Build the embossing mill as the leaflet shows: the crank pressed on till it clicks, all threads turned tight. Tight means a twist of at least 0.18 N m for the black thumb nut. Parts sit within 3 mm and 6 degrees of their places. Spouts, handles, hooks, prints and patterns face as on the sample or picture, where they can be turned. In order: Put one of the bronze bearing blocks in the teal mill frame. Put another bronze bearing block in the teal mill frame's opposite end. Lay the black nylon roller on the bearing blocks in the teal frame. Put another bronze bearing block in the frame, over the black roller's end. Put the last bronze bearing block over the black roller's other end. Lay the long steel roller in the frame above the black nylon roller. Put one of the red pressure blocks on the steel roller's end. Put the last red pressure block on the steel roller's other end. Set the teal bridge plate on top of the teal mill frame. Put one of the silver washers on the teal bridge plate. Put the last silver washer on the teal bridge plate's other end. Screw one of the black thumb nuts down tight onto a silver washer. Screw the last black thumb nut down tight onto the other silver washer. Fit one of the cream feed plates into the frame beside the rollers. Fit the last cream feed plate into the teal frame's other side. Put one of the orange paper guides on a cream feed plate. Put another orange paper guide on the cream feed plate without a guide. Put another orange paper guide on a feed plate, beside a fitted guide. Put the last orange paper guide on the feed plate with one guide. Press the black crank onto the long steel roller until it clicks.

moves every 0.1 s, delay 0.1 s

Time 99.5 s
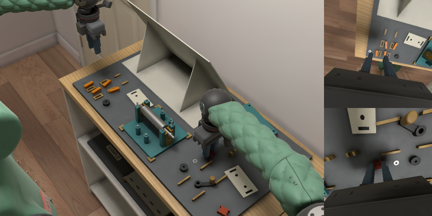C547 R535751439499600500422499437020e565657322 L440717525500600500561500421030e320691548

hold
R496490499500492500500
R491482501499484500500
R484475503499475500500e497493512
R477472506498468501500e496490516
R473471507498465501500
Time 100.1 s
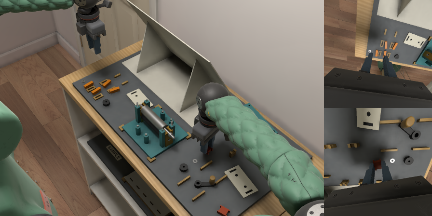C547 R531745439500600499438499422020e565655323 L440717525500600500561500421030e320691548

R472472507498464502500
R473472506498464502500
R472471506498464502500e497496522
R472472507498464502500e496494523
R471473507498464503500e496496524
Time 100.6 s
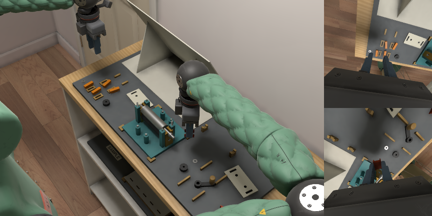C547 R516729444499600494504494400020e562649333 L440717525500600500561500421030e320691548

R470475508498464504500e497500525
R470480508498465504500e498503527
R479500505499474503500e501511523
R487517502499483502500e504517519
R495522500500492501500e504516513
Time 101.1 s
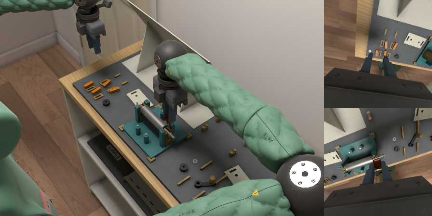C547 R503721448498600491555493417020e561650342 L440717525500600500561500421030e320691548

R498516499
R499508498
hold
hold
hold
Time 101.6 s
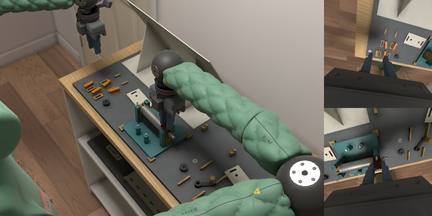C547 R501729448498600490561493421020e562654344 L440717525500600500561500421030e320691548

R500499499
hold
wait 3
R500501499
R500502499500500499500
R501501499
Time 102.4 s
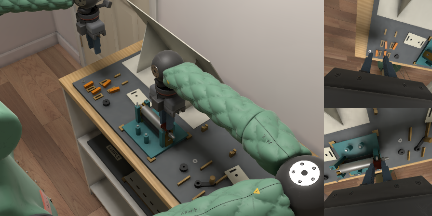C547 R501730448498600490561493421020e562654344 L440717525500600500561500421030e320691548

R501500499
R502500498
R502501497502500500500
R501502497504500500500
R500501497505500499500
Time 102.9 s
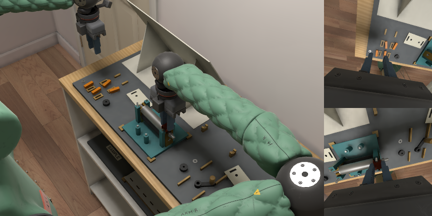C547 R502730448499600492561495421020e563654344 L440717525500600500561500421030e320691548

R500501497506500498500
R500502498505500498500
R500502498
R500502498501500500500
hold
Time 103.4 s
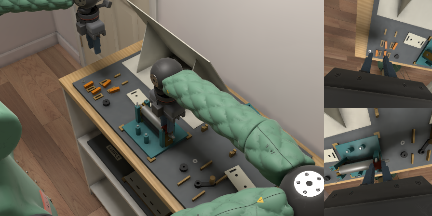C547 R502732448500600500561500421020e564656340 L440717525500600500561500421030e320691548

hold
R500499498500500500500
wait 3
R500499498500500500510
R500499498500500500507
R500499498499500500500
hold
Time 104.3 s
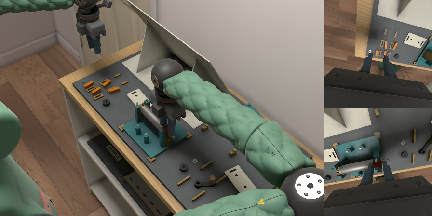C547 R502732448500600500561500421027e564656339 L440717525500600500561500421030e320691548

hold
hold
R500489498
R502480495500501499500
R509478485500506499500
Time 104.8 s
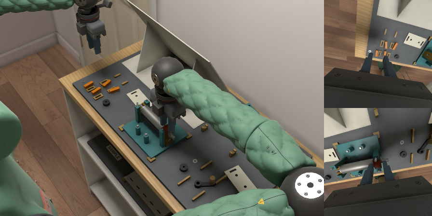C547 R502729448500600500561500421027e564656339 L440717525500600500561500421030e320691548

R516483472500513500500e502496467
R523496461501520501500e503501455
R527508457501524500507e503507453
R529515456500526500500e503511451
R528517456499527500500e502513452
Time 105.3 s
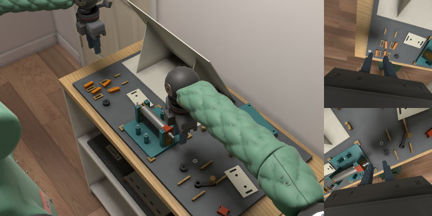C547 R513727431500600501534501406031e564654320 L440717525500600500561500421030e320691548

R527516456499526500500e500514452
R527516455500526500500e497515449
R527516455500526500500
R527516456500526499500
R527516457500525499500
